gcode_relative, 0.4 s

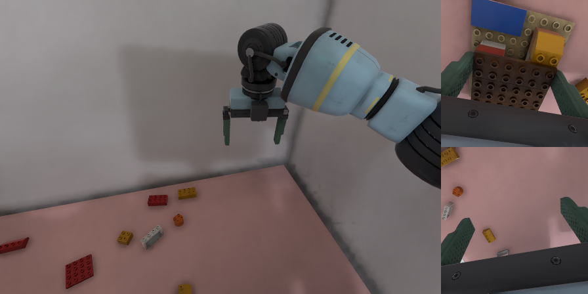R 589 -94 316, 0 0 -100, 0 -100 0, 110. L 347 762 53, 0 1 -100, -97 -22 0, 95. Base. Camera 174 -3 634, 77 -3 -63, -3 -100 0

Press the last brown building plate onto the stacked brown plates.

T2 G91 G1 X0.0 Y0.0 Z0.0 A-0.1 B-0.1 C0.0 S105.1
